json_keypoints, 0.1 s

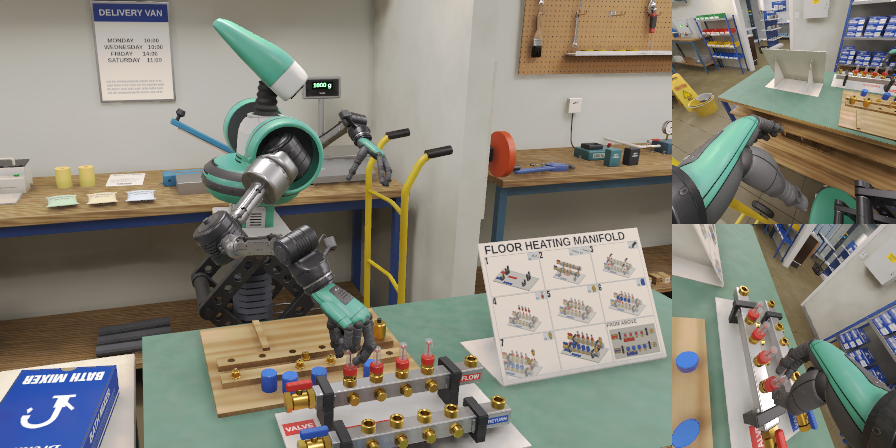R 16 -766 149, -2 0 -100, 73 -69 -2, 21, tips 14 29 124, 24 65 126, 6 65 125, -10 41 64, -22 39 59. L 335 22 264, -39 -38 -84, -66 75 -3, 96, tips 15 12 123, 21 -106 124, 4 -106 125, -13 -107 122, -28 -104 102. Base. Camera -313 -1709 724, 29 90 -31, 95 -30 1
{"right": {"points": [18.6, -766.1, 268.6, 1.1, -751.9, 148.9, 31.0, -780.2, 148.3], "thumb": [14.4, 28.7, 124.4], "index": [23.9, 64.9, 125.5], "middle": [6.0, 64.9, 125.2], "ring": [-9.8, 41.4, 64.3], "little": [-21.5, 39.5, 58.6]}, "left": {"points": [381.6, 67.1, 364.7, 297.1, 65.4, 261.7, 373.7, -21.5, 265.5], "thumb": [15.1, 12.0, 123.1], "index": [21.1, -105.7, 124.2], "middle": [4.0, -106.2, 125.3], "ring": [-12.5, -106.9, 121.5], "little": [-28.1, -104.4, 102.2]}, "base": [0.0, 0.0, 0.000]}

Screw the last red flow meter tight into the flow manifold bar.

{"right": {"points": [18.3, -766.6, 268.7, -2.5, -761.6, 148.9, 37.4, -771.9, 148.6], "thumb": [14.4, 27.9, 124.4], "index": [23.8, 64.3, 125.5], "middle": [6.0, 65.1, 125.2], "ring": [-9.8, 40.9, 64.9], "little": [-21.3, 39.5, 58.8]}, "left": {"points": [382.4, 66.6, 364.4, 297.8, 65.0, 261.4, 374.5, -21.9, 265.1]}, "base": [-0.1, 0.1, 0.000]}
